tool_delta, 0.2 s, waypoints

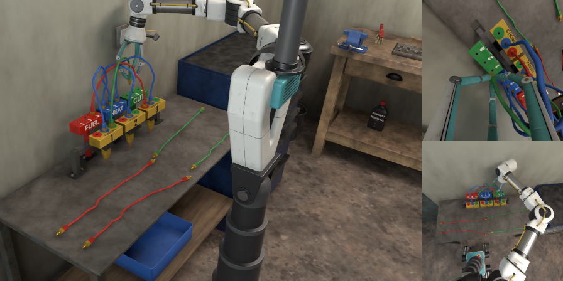R -269 679 1522, -14 98 -12, -15 -14 -98, 8, tips 0 -9 198, 9 6 198, -9 6 198. Base. Camera 929, 4 53 85, 100 -8 0

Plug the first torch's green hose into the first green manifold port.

R492506531498500500513t500520492i473484486m527485486 B500500500
